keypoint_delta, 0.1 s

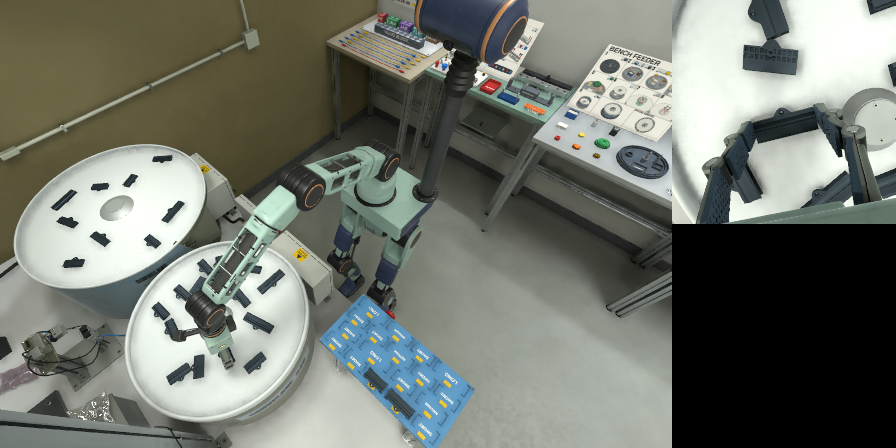R -356 988 243, -15 98 -9, -54 0 84, 78. Base. Camera 1011, -2 82 57, 100 3 0

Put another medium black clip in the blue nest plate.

R500500500498500505503500495 B500500500
